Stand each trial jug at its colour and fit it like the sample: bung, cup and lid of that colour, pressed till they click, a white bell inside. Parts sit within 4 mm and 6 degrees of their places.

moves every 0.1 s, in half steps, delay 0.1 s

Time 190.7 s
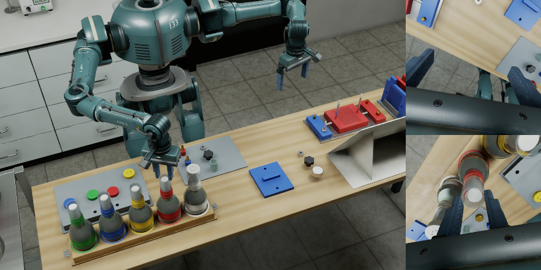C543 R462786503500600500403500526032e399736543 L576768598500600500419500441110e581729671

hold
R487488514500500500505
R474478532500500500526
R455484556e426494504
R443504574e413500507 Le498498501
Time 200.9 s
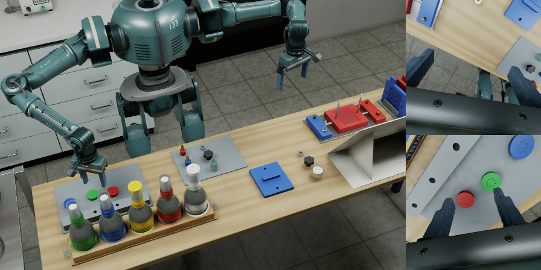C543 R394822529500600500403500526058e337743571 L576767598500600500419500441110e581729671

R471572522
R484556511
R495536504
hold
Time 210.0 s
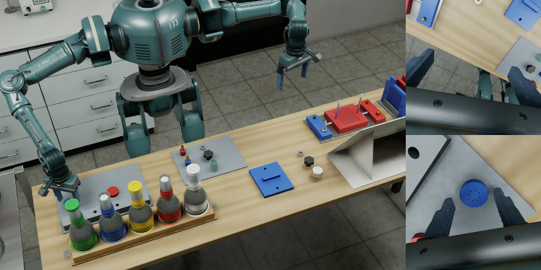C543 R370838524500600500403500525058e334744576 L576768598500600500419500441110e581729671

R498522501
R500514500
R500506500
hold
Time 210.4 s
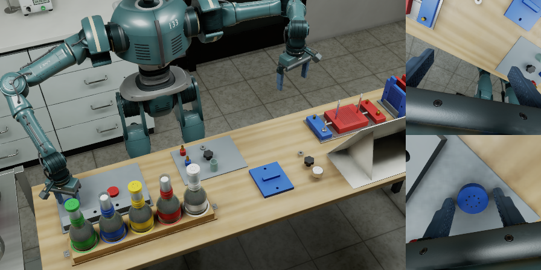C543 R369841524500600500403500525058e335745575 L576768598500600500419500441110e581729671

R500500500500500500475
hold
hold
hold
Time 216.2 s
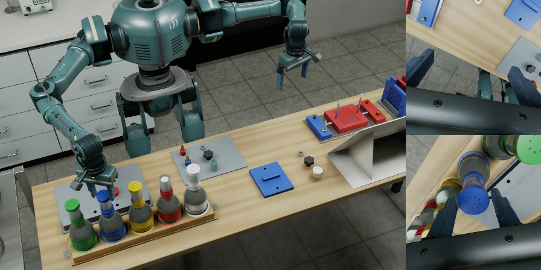C543 R416788487501600500403501525051e371735547 L576768598500600500419500441110e581729671

R499472504
R498462515501500502503
R496476545
R493498572
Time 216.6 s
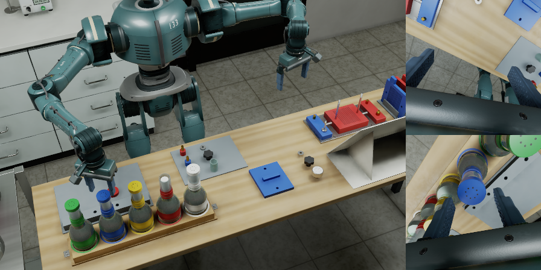C543 R415782491500600500403500525058e368733548 L576768598500600500419500441110e581729671

R489520588
R487538591
R488558584e443518534
R487572574e453518532
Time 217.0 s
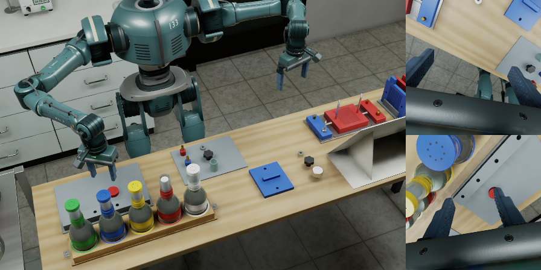C543 R413789510500600499403500525058e354737555 L576768598500600500419500441110e581729671

R486584564e460524530
R486590554e470524525
R486592547
R487592549
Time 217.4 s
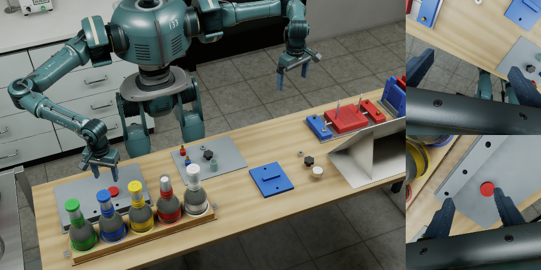C543 R410808522499600500403499525058e348742561 L576768598500600500419500441110e581729671

R487590551499500498500
R489586551
R492586546
R495578536
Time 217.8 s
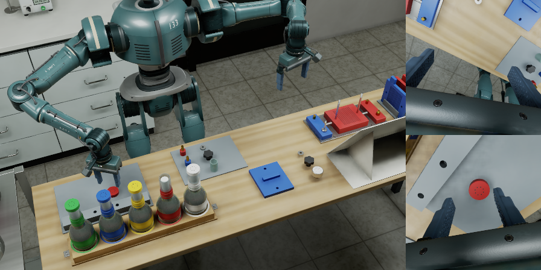C543 R408825532500600500403500525058e345747564 L576767598500600500419500441110e581729671

R498562521
R498542509
R501518502
R500504500
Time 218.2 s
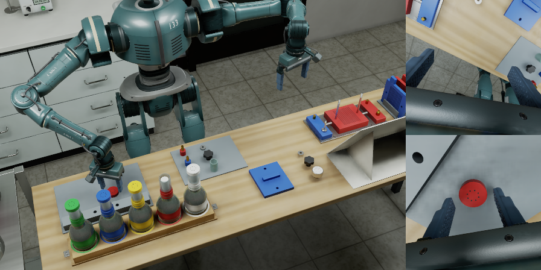C543 R407837536500600500403500525058e345752565 L576768598500600500419500441110e581729671

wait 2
R499508498
R499518498
R502522499
R502520501
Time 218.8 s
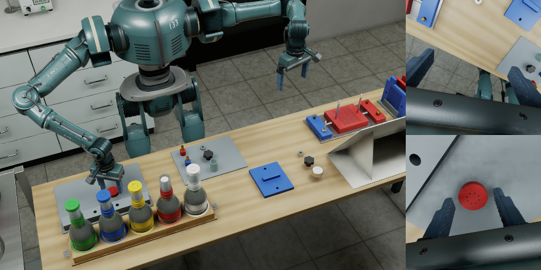C543 R407839536500600500403500525058e346753565 L576768598500600500419500441110e581729671

hold
R500504500
R500500500502500499475
hold
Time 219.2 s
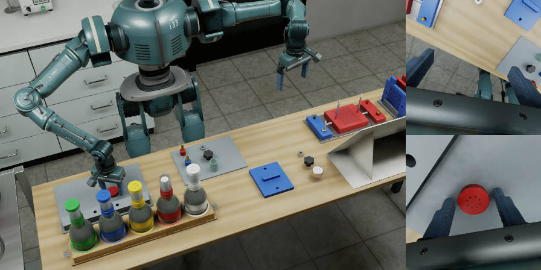C543 R407842536500600500403500525058e347754565 L576768598500600500419500441110e581729671

hold
hold
hold
hold
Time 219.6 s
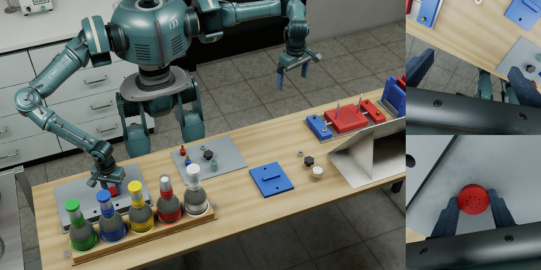C543 R407842536500600501403500525043e347754565 L576768598500600500419500441110e581729671

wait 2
R509476495e502486493
R520448488
R534426480
R547418475
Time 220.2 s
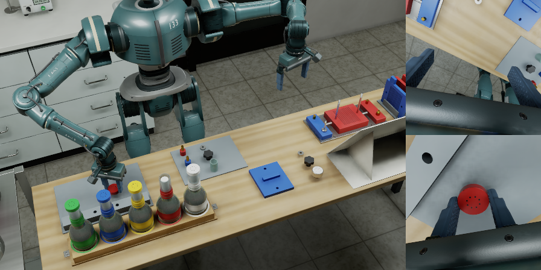C543 R410834534500600500403500525043e347752563 L576768598500600500419500441110e581729671

R555414473
R557414472
R558416470498500501500
R557418468e550470463
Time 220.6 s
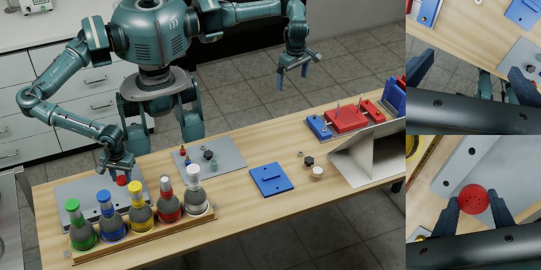C543 R424813527500600500403500525043e356747556 L576768598500600500419500441110e581729671

R559418467
R561418467
R563422464
R564426462
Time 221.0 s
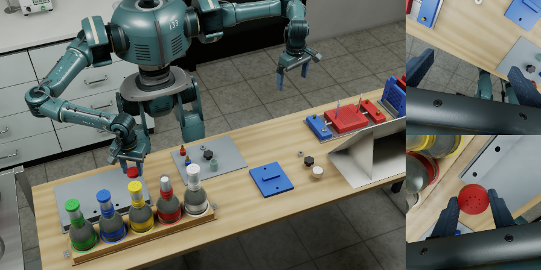C543 R435798521500600500403500525043e365742550 L576768598500600500419500441110e581729671

R568430461
R571436458
R574456453
R574474451
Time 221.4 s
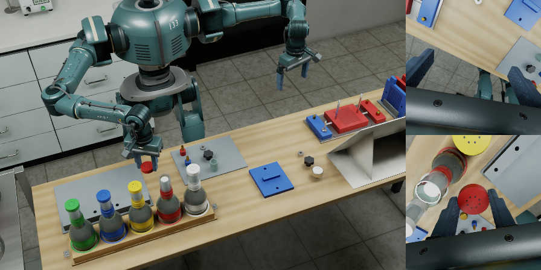C543 R452782510500600500403500525043e386735544 L576768598500600500419500441110e581729671

R561492458
R542504472
R521506484
hold
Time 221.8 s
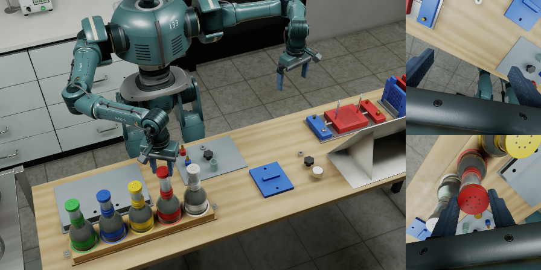C543 R462782503500600500403500525043e399734543 L576768598500600500419500441110e581729671

hold
hold
R500510500
R500518500
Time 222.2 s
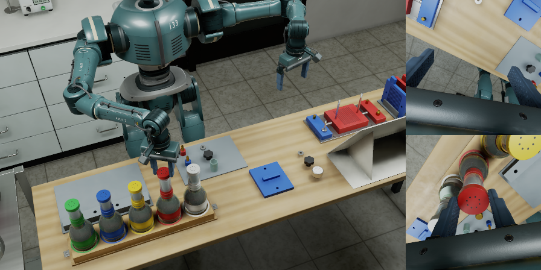C543 R462782503500600500403500525043e399734543 L576768598500600500419500441110e581729671

R500520500e498504501
R500520500e498504501
R500524500e500510500
R500530500e500512500
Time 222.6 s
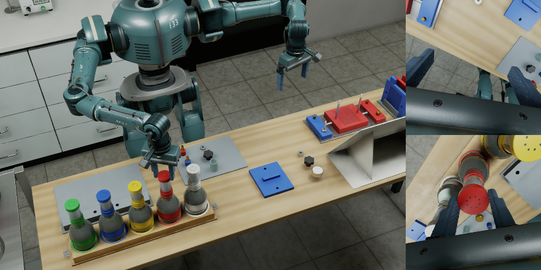C543 R462787503500600500403500525043e399736543 L576768598500600500419500441110e581729671

R500530500
R499534498
R499536498
hold
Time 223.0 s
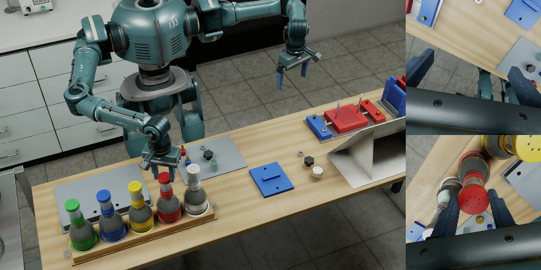C543 R462788503501600499403501525043e399736543 L575767599500600500419500441110e581729671

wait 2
R499524498
R499514498
R500504500
R500498500
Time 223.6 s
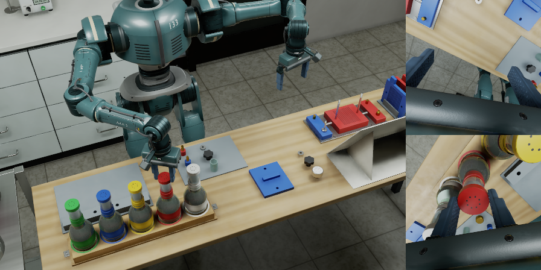C543 R462788503500600499403501525043e399736543 L576768598500600500419500441110e581729671

R500496500
hold
hold
R500496500501500502510
R500496500501500502508
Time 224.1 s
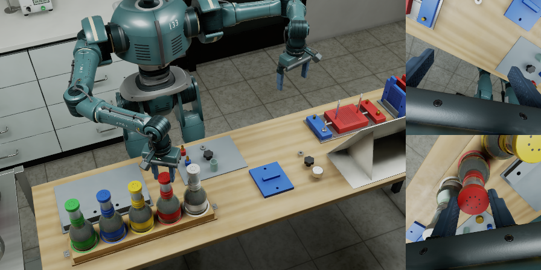C543 R462788503500600500403500525044e399736543 L576767598500600500419500441110e581729671

hold
hold
R498488501502500499505
R499466502
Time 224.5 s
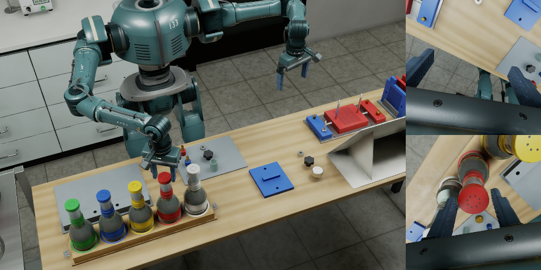C543 R462786503500600500403500525056e399735543 L576768598500600500419500441110e581729671

R493448521500500500540
R482442548498500501540
R472450572500500500540e442480501
R467464586500500500536e435484505
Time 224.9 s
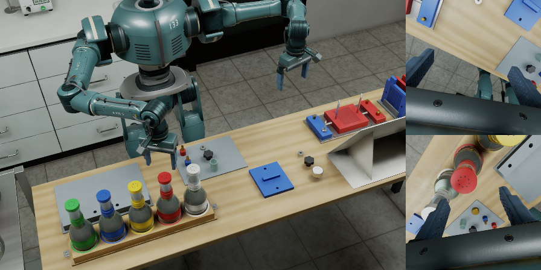C543 R459775513500600500403500525083e392731543 L576767598500600500419500441110e581729671

R465478592
R465484592
R472484578
R479490560
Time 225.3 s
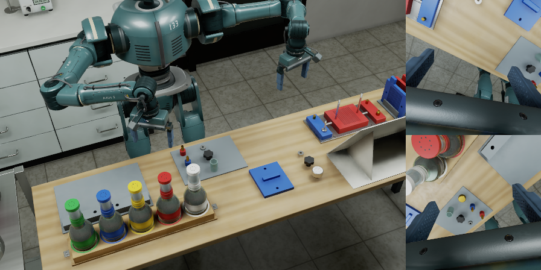C543 R452770531500600499403500525110e380730545 L576767598500600500419500441110e581730671

R487496537
R494500516
hold
hold
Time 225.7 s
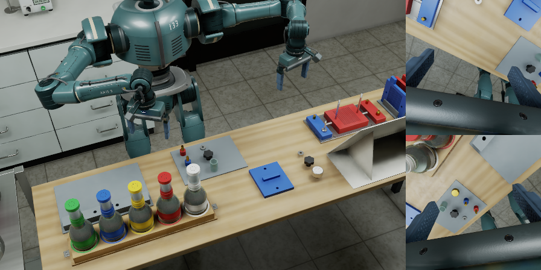C543 R450770536500600500403500525110e378730545 L576768598500600500419500441110e581730671

hold
hold
hold
hold
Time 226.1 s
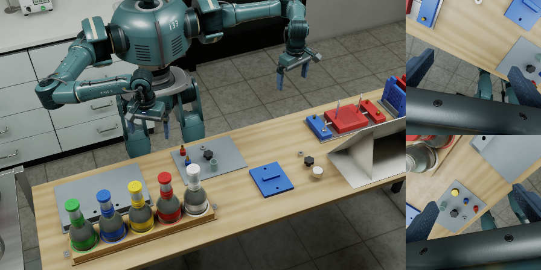C543 R450770536500600500403500525110e378730545 L576768598500600500419500441110e581730671

hold
hold
hold
hold
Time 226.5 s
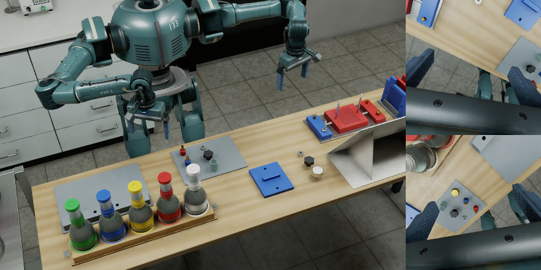C543 R450770536500600500403500525110e378730545 L576768598500600500419500441110e581730671

done
